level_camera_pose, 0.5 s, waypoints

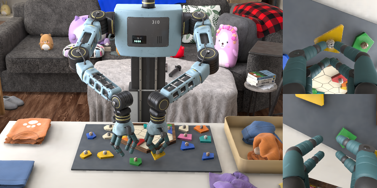R -68 880 1496, 3 100 -6, 85 0 52, 24, tips 19 -20 131, 19 20 131, -19 20 131, -19 -20 131. L 65 888 1531, -2 100 6, -96 0 -26, 11, tips 19 14 130, 19 -13 130, -19 -6 128, -19 6 128. Base. Camera 1755, 0 39 92, 100 0 0
R483720624503600494585500552024t500500500i500500500m500500500r500500500 L516722633498600506404500474011t500500500i500500500m500500500r500500500 B500500500

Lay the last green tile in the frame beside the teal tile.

R490720624503600494585500552025t500499500 L524717654494600504441500419000t500489496i500516493m500508496r500492496 B501499500
